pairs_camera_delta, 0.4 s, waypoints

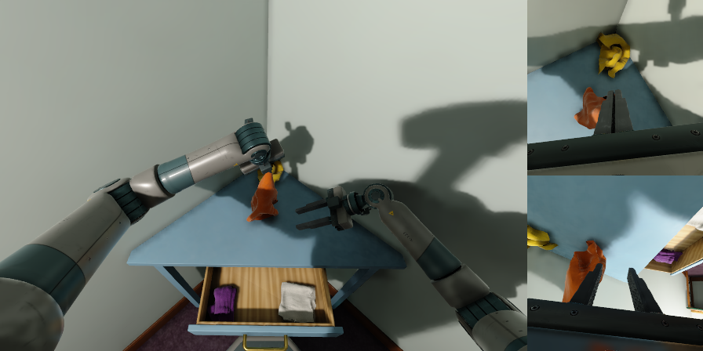R 126 150 778, -79 34 51, -6 79 -62, 49. L 13 -17 781, 15 25 96, 90 -43 -3, 2. Base. Head 0 49. Camera 1597, 0 -66 -75

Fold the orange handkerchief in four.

R: position x=-1 y=+1 z=+0 | L: position x=-5 y=+50 z=-4 rotation rx=-0.9 ry=+1.2 rz=-0.2 grip=-1 | base forward=+0 left=+0 turn_left=+0.0
